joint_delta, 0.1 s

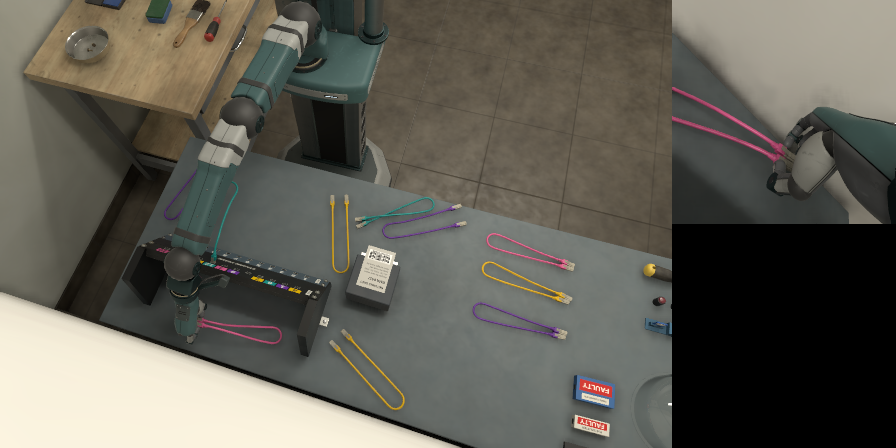R joints 5 77 30 41 -6, 841 -51 914, -9 -6 -99, 100 1 -9, 12, tips 17 28 107, 18 64 107, 6 45 63. Torso joints 678. Base. Camera 931 403 2090, -35 -15 -93, -28 96 -5

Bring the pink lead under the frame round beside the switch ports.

R500501503496500488t501505497i500493497m500500500 T524
